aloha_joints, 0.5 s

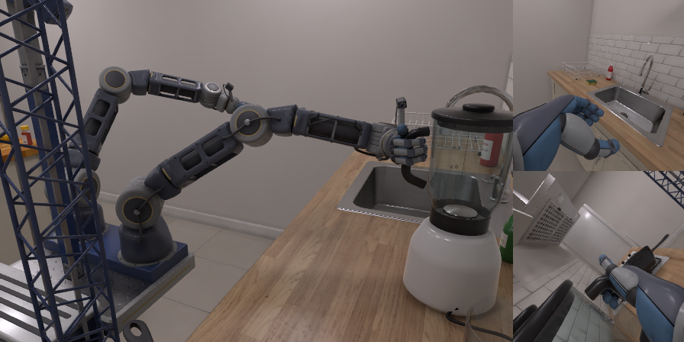R joints 58 51 -28 53 102 -77 22, 235 -825 316, -46 -86 21, -88 46 -6, 0, tips 49 83 66, 18 44 78, 4 40 76, -10 42 76. L joints 13 38 59 85 26 23 3, 693 -267 229, -33 -78 -53, -92 39 0, 43, tips 13 -11 104, 18 -67 105, 3 -67 105, -10 -68 102. Torso joints 464. Camera -488 -830 491, 85 43 -32, 44 -90 -2
[0.223, 0.657, 1.036, 1.491, 0.457, 0.401, 0.055, 0.54, 0.013, -0.011, 0.104, 0.018, -0.067, 0.105, 0.003, -0.067, 0.105, -0.010, -0.068, 0.102, 1.013, 0.899, -0.489, 0.919, 1.777, -1.344, 0.387, 0.00, 0.049, 0.083, 0.066, 0.018, 0.044, 0.078, 0.004, 0.040, 0.076, -0.010, 0.042, 0.076, 0.464]

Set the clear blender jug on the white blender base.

[0.223, 0.657, 1.036, 1.491, 0.457, 0.401, 0.055, 0.54, 0.013, -0.011, 0.104, 0.018, -0.067, 0.105, 0.003, -0.067, 0.105, -0.010, -0.068, 0.102, 1.003, 0.871, -0.494, 0.981, 1.768, -1.335, 0.422, 0.00, 0.054, 0.081, 0.067, 0.019, 0.067, 0.088, 0.004, 0.071, 0.094, -0.011, 0.066, 0.089, 0.464]
